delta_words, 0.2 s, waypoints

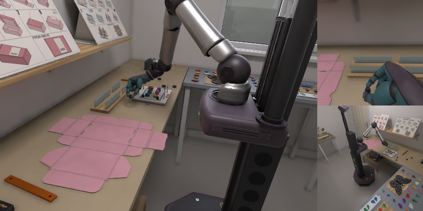R -113 436 1057, -28 79 -55, -89 0 45, 4, tips 15 32 124, 16 57 126, 7 44 67, -10 41 60, -21 40 54. Base. Camera 1294, 3 42 91, 100 -7 0

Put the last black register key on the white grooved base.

R right 42 up 1 away 59 ccw 1 close 4t501505499i501496499m500500499r500500499l500500500
